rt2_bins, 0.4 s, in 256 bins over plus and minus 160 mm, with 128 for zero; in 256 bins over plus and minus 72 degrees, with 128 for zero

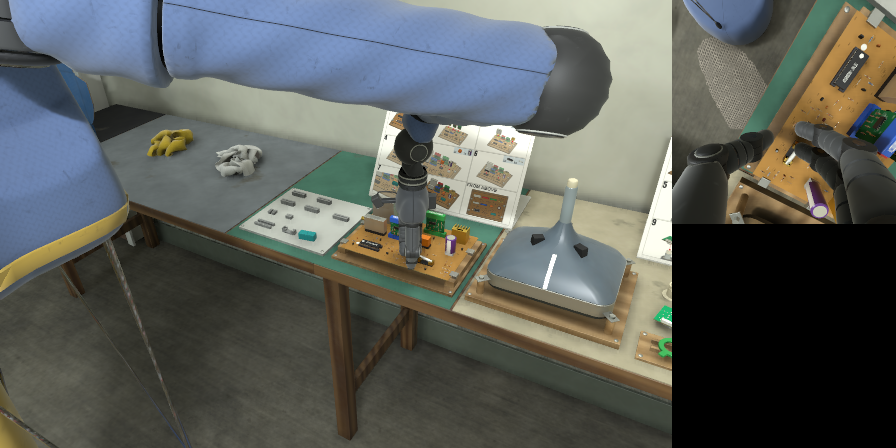R 697 -270 828, 0 1 -100, 79 61 0, 26, tips 0 -25 177, 15 23 178, -15 25 178. Base. Camera -98 -829 1520, 60 60 -53, 67 -74 -6

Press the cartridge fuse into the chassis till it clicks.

0 130 123 126 128 128 128 212 128 128 128 128 128 128 128 127 128 128 128 128
